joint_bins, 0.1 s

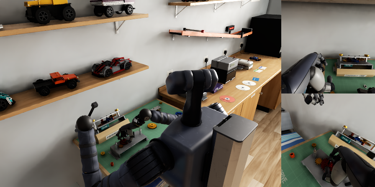R joints 43 26 -53 114 42 -72 49, 484 21 44, -13 35 -93, 92 39 2, 12, tips 17 28 107, 18 65 108, 7 45 62, -10 43 56, -22 42 51. L joints 35 19 -4 121 33 -100 56, 559 177 192, 20 -57 -79, -95 -33 0, 22, tips 16 -21 106, 17 -72 108, 6 -43 74, -10 -41 66, -21 -39 59. Torso joints 599. Base. Camera -296 554 848, 67 -59 -45, -67 -75 -3

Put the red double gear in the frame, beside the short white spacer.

127 128 128 128 128 129 128 0 128 128 128 128 128 128 128 128 128 128 128 128 128 128 128 128 128 128 128 128 128 128 59 128 128 128 128 128 128 128 128 128 128 128 128 128 128 128 128 128 128 128
